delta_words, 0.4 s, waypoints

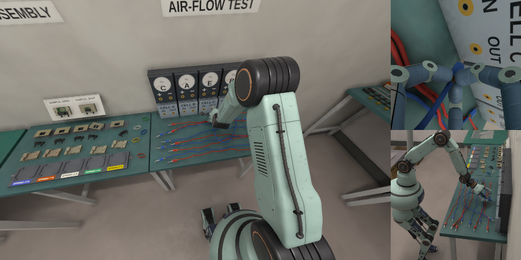R 126 646 603, 1 63 78, 67 -58 46, 7, tips 0 -13 134, 7 4 131, -12 6 134. Base. Head -10 54. Camera 693, 0 81 59, 100 0 0

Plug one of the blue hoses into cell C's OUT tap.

R left 1 up 4 near 2 tipnear 7 cw 3 tipleft 3 close 7t500507495i494497496m510495493 B500500500 E499499
